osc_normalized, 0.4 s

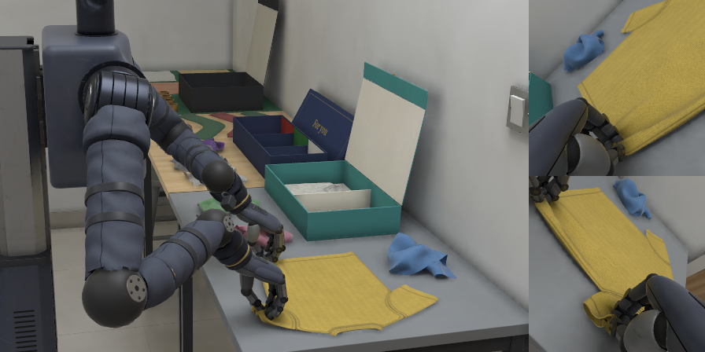R 333 -182 815, 1 0 -100, 98 21 1, 0, tips 15 49 118, 18 61 125, 4 56 123, -12 56 122, -28 58 109. L 401 44 815, 0 -1 -100, -99 17 0, 0, tips 15 -47 120, 17 -60 125, 4 -54 122, -12 -55 122, -28 -57 109. Base. Camera -37 -1567 1556, 25 92 -31, 97 -25 2

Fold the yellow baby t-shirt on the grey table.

[0.002, -0.001, -0.004, 0.000, 0.000, 0.000, 1.00, -0.002, 0.007, 0.005, 0.000, 0.000, 0.000, 0.000, -0.015, 0.003, 0.000, 0.000, 0.000, 0.000, 0.000, 0.000, 0.001, 0.003, 0.004, 0.000, 0.000, 0.000, 1.00, 0.001, -0.007, 0.001, -0.006, 0.018, -0.006, -0.005, 0.015, -0.001, 0.000, 0.009, 0.000, -0.001, 0.010, 0.000, 0.000, 0.000, 0.000]
